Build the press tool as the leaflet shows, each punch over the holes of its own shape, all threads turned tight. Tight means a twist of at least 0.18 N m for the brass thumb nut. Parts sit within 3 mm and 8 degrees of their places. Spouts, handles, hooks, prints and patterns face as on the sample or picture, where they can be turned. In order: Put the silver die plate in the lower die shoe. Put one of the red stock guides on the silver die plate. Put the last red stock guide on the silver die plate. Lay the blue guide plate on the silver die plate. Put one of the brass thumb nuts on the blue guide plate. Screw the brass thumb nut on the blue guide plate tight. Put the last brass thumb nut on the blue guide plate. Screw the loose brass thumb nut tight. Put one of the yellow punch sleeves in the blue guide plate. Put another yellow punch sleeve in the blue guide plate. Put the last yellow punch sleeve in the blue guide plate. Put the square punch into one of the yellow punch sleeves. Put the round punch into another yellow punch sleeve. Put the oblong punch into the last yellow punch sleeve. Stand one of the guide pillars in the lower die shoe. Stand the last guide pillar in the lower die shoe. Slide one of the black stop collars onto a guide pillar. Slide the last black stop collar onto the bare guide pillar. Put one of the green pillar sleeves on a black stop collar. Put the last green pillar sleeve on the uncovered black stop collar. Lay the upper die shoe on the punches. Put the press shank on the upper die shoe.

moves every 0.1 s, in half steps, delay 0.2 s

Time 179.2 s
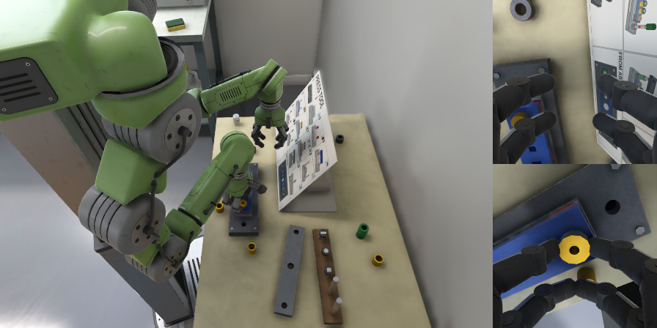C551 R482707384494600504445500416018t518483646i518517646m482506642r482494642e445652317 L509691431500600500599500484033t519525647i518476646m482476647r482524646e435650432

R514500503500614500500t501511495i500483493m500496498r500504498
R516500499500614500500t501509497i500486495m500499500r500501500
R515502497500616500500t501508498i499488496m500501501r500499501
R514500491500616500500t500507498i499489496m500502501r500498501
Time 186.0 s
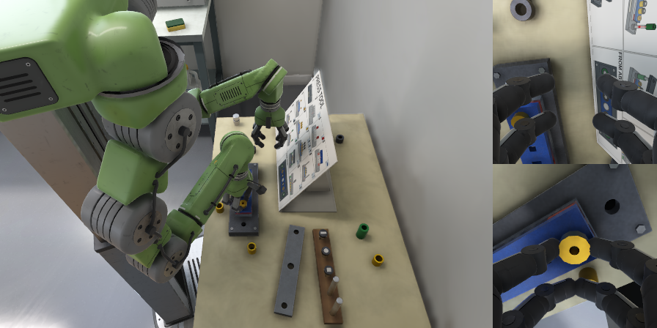C551 R483708385495600505434500425019t518483646i518517646m482505642r482495642e445653317 L509691431500600500599500484033t519525647i518476646m482476647r482524646e435650432

R514500503500614500500t500512496i500484494m500494498r500506498
R514500498500614500500t500511496i500486495m500496498r500504498
R513500496500614500500t500509497i500488496m500498499r500503499
R513500493500614500500t500508498i500490497m500499500r500501500
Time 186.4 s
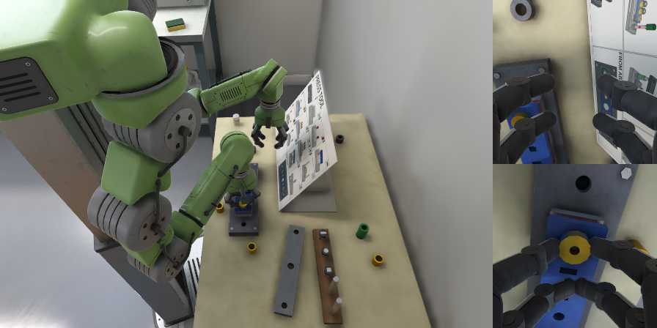C551 R486708386500600507400500501019t518483647i518518646m482506643r482494643e445655317 L509691431500600500599500484033t519525647i518476646m482476647r482524646e435650432

R512500490500614500500t501507498i500491497m500501500r500499500
R509500487500616500500t501506498i499492498r500499501
R506500485500616500500t500505498i499494498m500503501r500497501
R504500484500614500500t500504498i499495498m500503501r500497501
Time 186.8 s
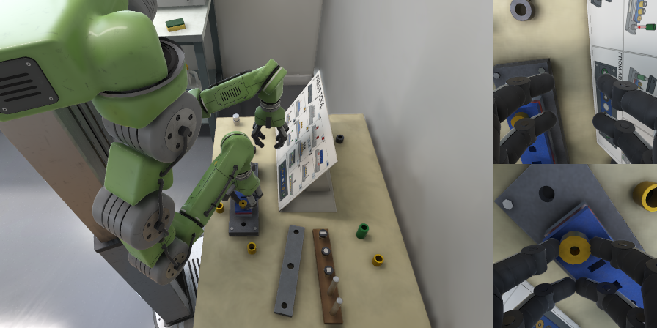C551 R489708385505600505428500569020t518482647i518518646m482507644r482493644e445656317 L509691431500600500599500484033t519525647i518476646m482476647r482524646e435650432

R499502484500614500500t500503499m500504502r500497501
R497500485500614500500t500504499m500502501
R492500485500612500500t500507498i499489497m500497499r500503499
R490500486500614500500t500509497i499486495m500493497r500507497
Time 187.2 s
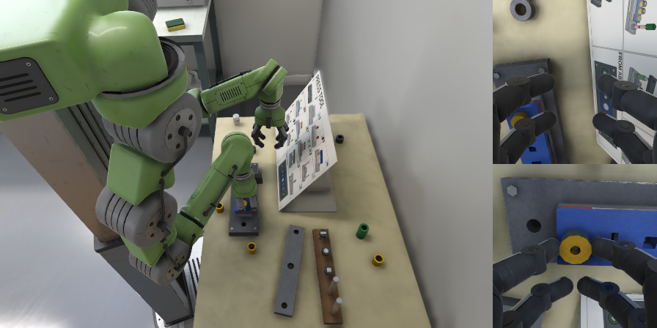C551 R490708381507600499516500599021t518482647i518519646m482510645r482490645e445657317 L509691431500600500599500484033t519525647i518476646m482476647r482524646e435650432

R489500487500612500500i499486495
R489500492500600500500i499488497m500497499r500503499
R489500494498582499500t500506498i499490497m500499500r500500501
R493500496498546499500i499491498m500501501r500499501
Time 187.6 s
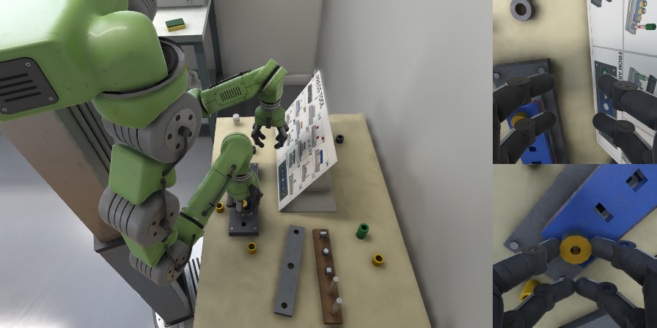C551 R488708378504600495579500562020t518483647i518519646m482507643r482493643e445657317 L509691431500600500599500484033t519525647i518476646m482476647r482524646e435650432

R496500498500516500500t500505499i499492498m500502501r500498501
Rt500504499i499494499m500503501r500497501
Ri499495499m500504501r500496501
Rt500503499i499496499m500502501r500498501
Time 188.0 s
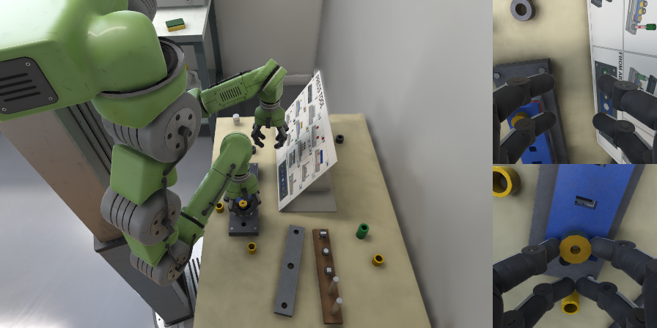C551 R487708378502600493596500527020t518483647i518519647m482508644r482492644e445658317 L509691431500600500599500484033t519525647i518476646m482476647r482524646e435650432

Rt500501500i500499500m500499500r500501500
R498498499t500499500i500501500r500502499
Rt500499500m500499499r500501499
R500498500500496500500t500498500i500502500m500501500r500499500
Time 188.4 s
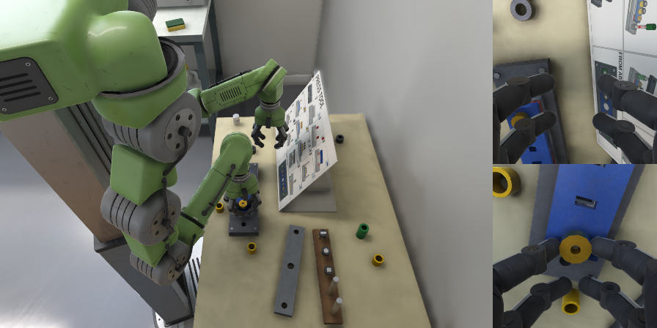C551 R487708377502600493596500527022t518482647i518520647m482510645r482490645e445658317 L509691431500600500599500484033t519525647i518476646m482476647r482524646e435650432

R502498501500476500500t500497500i500502500m500503500r500497500
R505500503500452500500t500495500i500505500m500509501r500491501
R509500505500424500500m500512501r500489501
R510500507500402500500t500498499i500502499m500511501r500490501
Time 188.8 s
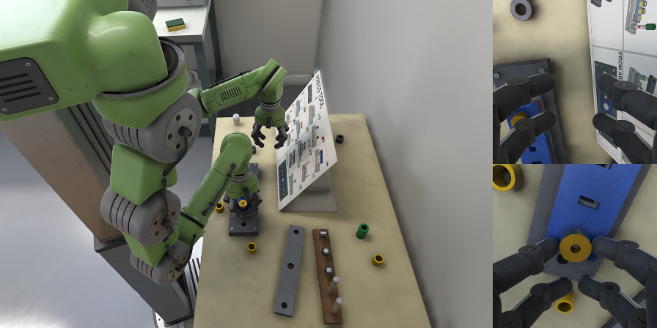C551 R487707378503600494592500539027t518479647i518522647m482511645r482489645e445657317 L509691431500600500599500484033t519525647i518476646m482476647r482524646e435650432

R508500511501392498500i500499499m500507501r500493501
R507500513501390498500r500496501
R503498515500390500500i500499500m500502501
R501500516500390500500
